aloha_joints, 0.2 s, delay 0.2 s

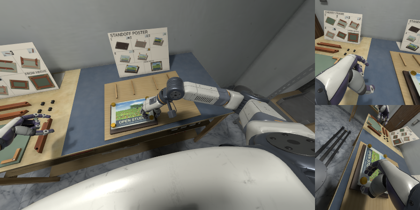R joints 47 45 -63 126 66 -65 -5, 388 -57 78, 0 -1 -100, 24 97 -1, 39, tips 15 20 124, 24 73 125, 6 74 125, -10 40 66, -21 39 59. L joints 29 111 -63 125 9 -5 136, 428 401 150, 28 -58 -77, -90 -44 0, 38, tips 11 -9 124, 21 -88 125, 5 -36 72, -9 -34 63, -20 -35 59. Torso joints 705. Base. Head -15 56. Camera 119 -18 584, 54 -14 -83, -26 -97 0
[0.503, 1.937, -1.101, 2.190, 0.159, -0.089, 2.375, 0.39, 0.011, -0.009, 0.124, 0.021, -0.088, 0.125, 0.005, -0.036, 0.072, -0.009, -0.034, 0.063, -0.020, -0.035, 0.059, 0.814, 0.789, -1.105, 2.203, 1.148, -1.134, -0.095, 0.40, 0.015, 0.020, 0.124, 0.024, 0.073, 0.125, 0.006, 0.074, 0.125, -0.010, 0.040, 0.066, -0.021, 0.039, 0.059, 0.705, 0.000, 0.000, 0.000, -0.262, 0.979]

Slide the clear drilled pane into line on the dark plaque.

[0.504, 1.938, -1.102, 2.191, 0.159, -0.089, 2.375, 0.39, 0.011, -0.009, 0.124, 0.022, -0.087, 0.125, 0.005, -0.036, 0.072, -0.009, -0.034, 0.064, -0.020, -0.035, 0.059, 0.835, 0.775, -1.129, 2.121, 1.311, -1.125, -0.382, 0.40, 0.014, 0.019, 0.124, 0.024, 0.073, 0.125, 0.006, 0.074, 0.125, -0.010, 0.041, 0.066, -0.021, 0.039, 0.059, 0.705, 0.000, 0.000, 0.000, -0.263, 0.979]
